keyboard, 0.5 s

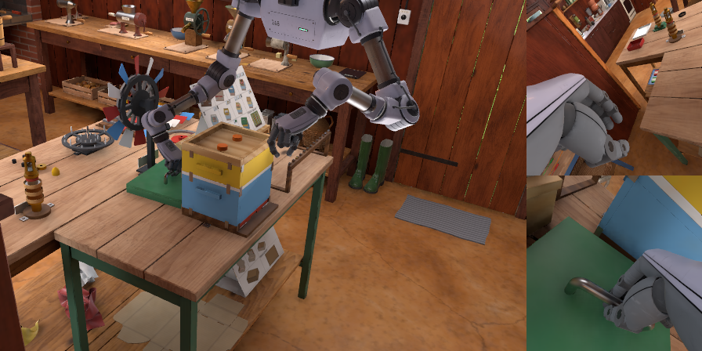R -282 902 1728, -7 100 3, 88 8 -46, 0, tips 15 41 123, 21 51 125, 5 47 123, -12 41 57, -27 38 53. L 98 555 1235, -10 99 -3, 94 10 32, 24, tips 15 -27 124, 22 -67 125, 5 -66 125, -11 -40 66, -27 -38 60. Base. Camera 962, 4 46 89, 100 -8 0

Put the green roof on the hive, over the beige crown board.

R> d1 r71 ring 0 1 -1 little 0 1 -2 L> x1
